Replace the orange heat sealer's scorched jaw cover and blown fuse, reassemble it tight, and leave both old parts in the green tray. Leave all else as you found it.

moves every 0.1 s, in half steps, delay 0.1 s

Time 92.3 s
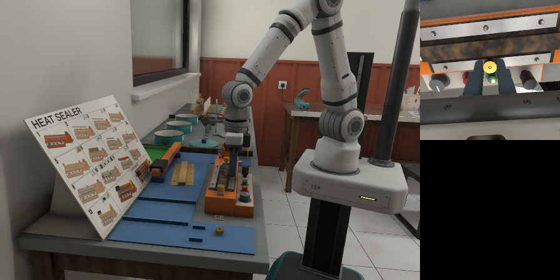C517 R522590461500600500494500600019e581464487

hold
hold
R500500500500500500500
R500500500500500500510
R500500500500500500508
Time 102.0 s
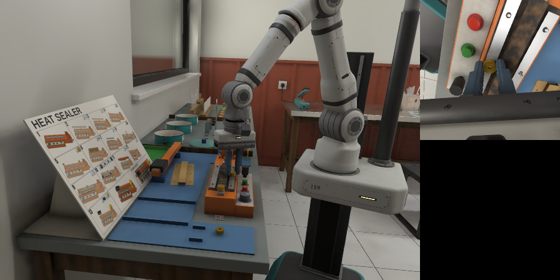C517 R522590461500600500413500451018e581464486

R500500500500384500500
R500500500499384502500
R502500501499384502500
R502500501500384500500
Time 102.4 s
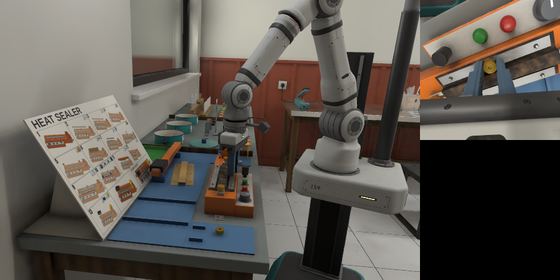C517 R522590461500600500478500402018e581464487

R502500501500386500500
R502500501500386500500
R502500501500384500500
R502500501502384501500
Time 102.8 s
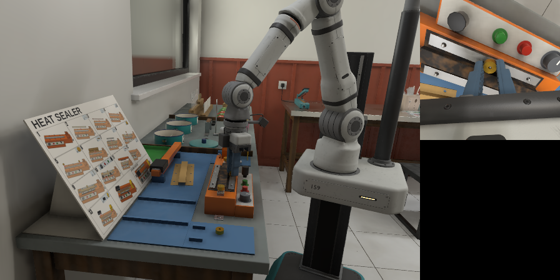C517 R522590461500600499557499418018e581464487

R501500503502384501500
R501500503502384501500
R500500500500384500500
R500500500500384500500
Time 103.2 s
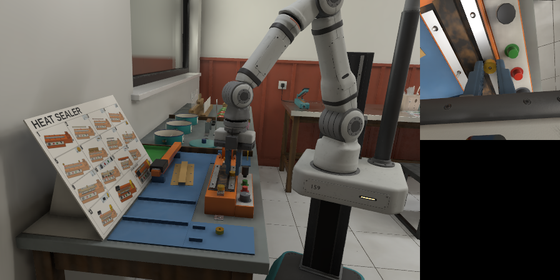C517 R522590461500600500599500488018e581464487

R500500500502384501500
R500500500502384501500
R500500500500384500500
R500500500500386500500
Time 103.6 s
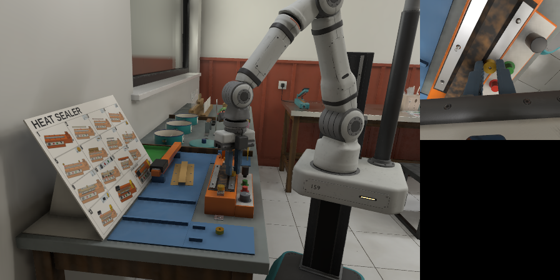C517 R522590461500600500576500565018e581464486

R500500500500386500500
R500500500500384500500
R500500500500392500500
R500500500500430500500
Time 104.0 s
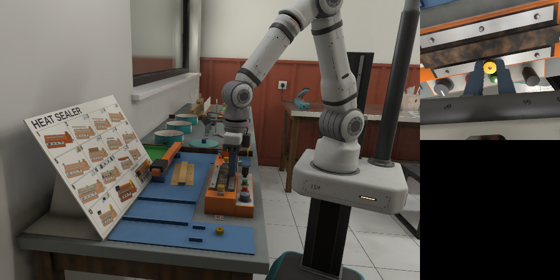C517 R522590461500600500503500600018e581464486

hold
hold
R500500500500500500500
R500500500500500500510
hold
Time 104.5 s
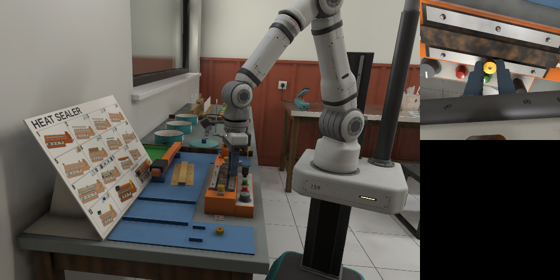C517 R522590461500600500482500598018e581464486

R500500500500508500500
R500500500500546500500
R500500500500588500500
R502500501500610500500
